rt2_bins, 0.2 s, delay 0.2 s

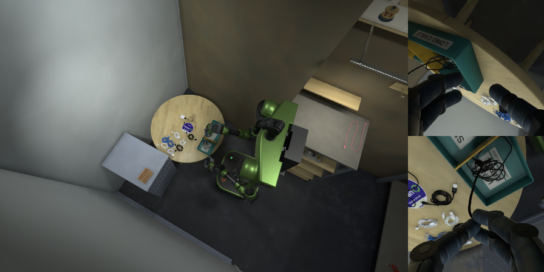R 467 -106 230, 22 22 -95, -80 60 -5, 0, tips 0 -4 145, 12 5 148, -12 3 146. L 378 74 71, 54 -60 -59, 36 80 -48, 30, tips 0 24 146, 12 -23 146, -12 -23 147. Base. Camera 245 548 1984, 13 -34 -93, -93 -38 1

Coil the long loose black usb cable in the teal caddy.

0 128 128 136 140 121 129 255 128 128 128 128 128 128 128 128 128 137 122 136 136 108 134 194 128 128 128 128 128 128 128 128 128 128 128 128
